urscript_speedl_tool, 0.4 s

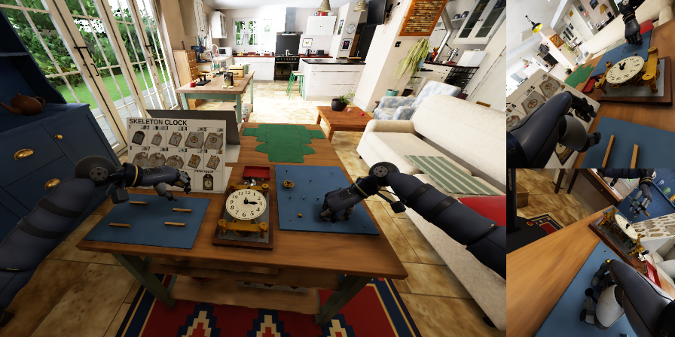R 279 504 366, 0 100 0, -100 0 -5, 14, tips 17 26 106, 17 67 108, 6 43 74, -10 41 65, -22 39 59. L -240 402 398, 20 97 17, -74 26 -62, 25, tips 15 -27 124, 24 -67 125, 6 -67 125, -10 -41 66, -22 -39 60. Base. Camera 513, 0 60 80, 100 0 0

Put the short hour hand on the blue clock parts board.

speedl(in_tool([-0.002, 0.015, -0.083, 0.00, 0.00, 0.22]), a=5) # right
rq_move(219) # right
set_thumb([0.000, 0.000, 0.000]) # right
set_index([0.000, 0.000, 0.000]) # right
set_middle([0.000, 0.000, 0.000]) # right
set_ring([0.000, -0.003, 0.002]) # right
set_little([0.000, 0.000, 0.000]) # right
speedl(in_tool([0.000, 0.000, 0.000, 0.00, 0.00, 0.00]), a=5) # left
rq_move(187) # left
set_thumb([0.000, 0.000, 0.000]) # left
set_index([0.000, 0.000, 0.000]) # left
set_middle([0.000, 0.000, 0.000]) # left
set_ring([0.000, 0.000, 0.000]) # left
set_little([0.000, 0.000, 0.000]) # left
set_base([0.000, 0.000, 0.000])
